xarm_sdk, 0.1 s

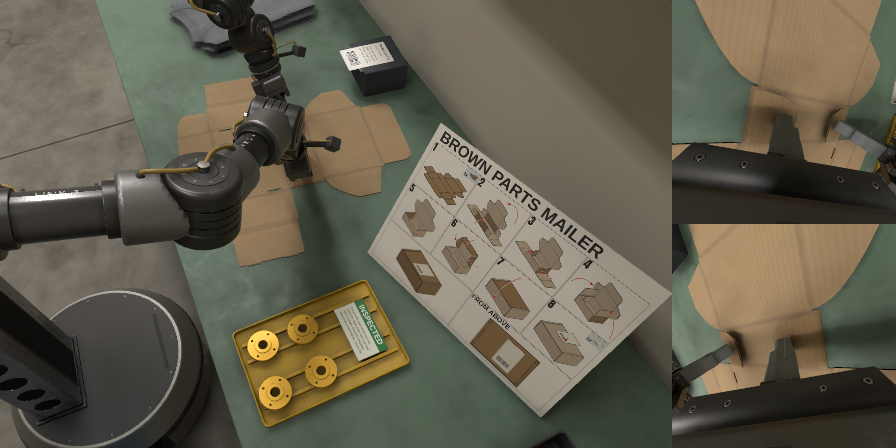R 663 -30 30, 29 38 -88, -12 -90 -42, 0. L 680 95 30, 18 -44 -88, -12 -90 42, 0. Base. Camera 436 -743 899, 22 51 -83, 92 -39 0
right.set_servo_cartesian([663.2, -30.2, 29.6, -154.3, -12.6, -13.5])
right.set_gripper_position(0)
left.set_servo_cartesian([679.7, 94.6, 29.9, 154.3, -12.5, -1.8])
left.set_gripper_position(0)
base.move(0.0, 0.0, 0.0)

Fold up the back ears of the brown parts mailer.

right.set_servo_cartesian([663.3, -28.0, 23.4, -154.3, -12.7, -13.5])
left.set_servo_cartesian([679.1, 93.1, 24.2, 154.2, -12.5, -1.7])
